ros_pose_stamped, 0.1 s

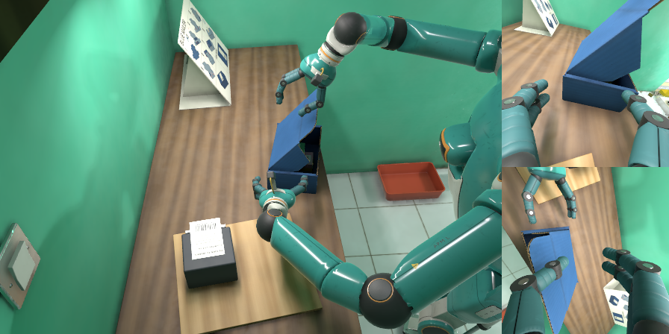R 564 18 267, 51 23 -83, 83 11 54, 50, tips 0 -34 146, 12 33 147, -12 33 147. L 564 117 77, 23 -91 -34, -94 -30 15, 110, tips 0 64 146, 12 -63 147, -12 -63 147. Base. Camera 284 902 907, 31 -67 -68, -93 -37 -6
right_pose: {position: {x: 0.5641, y: 0.0183, z: 0.2665}, orientation: {x: 0.613, y: 0.734, z: 0.263, w: 0.126}}
right_gripper: {position: 0.0497}
right_thumb: {thumb_x: 0.0000, thumb_y: -0.0338, thumb_z: 0.1458}
right_index: {index_x: 0.0115, index_y: 0.0333, index_z: 0.1468}
right_middle: {middle_x: -0.0115, middle_y: 0.0327, middle_z: 0.1468}
left_pose: {position: {x: 0.5639, y: 0.1168, z: 0.0765}, orientation: {x: 0.686, y: -0.448, z: 0.423, w: 0.387}}
left_gripper: {position: 0.1097}
left_thumb: {thumb_x: 0.0000, thumb_y: 0.0643, thumb_z: 0.1459}
left_index: {index_x: 0.0115, index_y: -0.0625, index_z: 0.1469}
left_middle: {middle_x: -0.0115, middle_y: -0.0626, middle_z: 0.1469}
base: {forward: 0.0000, left: 0.0000, turn_left: 0.000}

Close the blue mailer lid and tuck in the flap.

right_pose: {position: {x: 0.5642, y: 0.0183, z: 0.2666}, orientation: {x: 0.612, y: 0.735, z: 0.263, w: 0.126}}
right_gripper: {position: 0.0503}
right_thumb: {thumb_x: 0.0000, thumb_y: -0.0337, thumb_z: 0.1459}
right_index: {index_x: 0.0115, index_y: 0.0334, index_z: 0.1469}
right_middle: {middle_x: -0.0115, middle_y: 0.0338, middle_z: 0.1465}
left_pose: {position: {x: 0.5644, y: 0.1113, z: 0.0768}, orientation: {x: 0.685, y: -0.450, z: 0.423, w: 0.387}}
left_gripper: {position: 0.1094}
left_thumb: {thumb_x: 0.0000, thumb_y: 0.0642, thumb_z: 0.1460}
left_index: {index_x: 0.0115, index_y: -0.0627, index_z: 0.1469}
left_middle: {middle_x: -0.0115, middle_y: -0.0629, middle_z: 0.1469}
base: {forward: 0.0001, left: -0.0001, turn_left: 0.000}
